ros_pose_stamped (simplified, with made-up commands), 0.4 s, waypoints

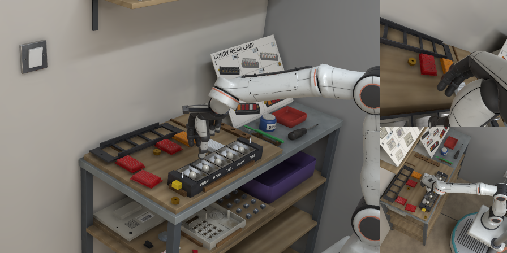R 648 99 99, 4 -2 -100, 88 -47 4, 55, tips 22 28 177, 34 105 178, 9 104 178, -14 57 94, -31 56 85. Camera -462 1258 969, 63 -63 -45, -68 -73 7
pose: {position: {x: 0.6476, y: 0.0986, z: 0.0995}, orientation: {x: 0.857, y: 0.516, z: 0.012, w: 0.019}}
gripper: {position: 0.0550}
thumb: {thumb_x: 0.0216, thumb_y: 0.0281, thumb_z: 0.1767}
index: {index_x: 0.0338, index_y: 0.1046, index_z: 0.1780}
middle: {middle_x: 0.0093, middle_y: 0.1042, middle_z: 0.1779}
ring: {ring_x: -0.0141, ring_y: 0.0571, ring_z: 0.0937}
little: {little_x: -0.0305, little_y: 0.0556, little_z: 0.0848}

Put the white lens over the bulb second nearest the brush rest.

pose: {position: {x: 0.6776, y: 0.0339, z: 0.0889}, orientation: {x: 0.949, y: 0.316, z: 0.003, w: 0.016}}
gripper: {position: 0.0552}
thumb: {thumb_x: 0.0219, thumb_y: 0.0280, thumb_z: 0.1769}
index: {index_x: 0.0337, index_y: 0.1046, index_z: 0.1779}
middle: {middle_x: 0.0093, middle_y: 0.1044, middle_z: 0.1779}
ring: {ring_x: -0.0142, ring_y: 0.0572, ring_z: 0.0936}
little: {little_x: -0.0294, little_y: 0.0551, little_z: 0.0844}
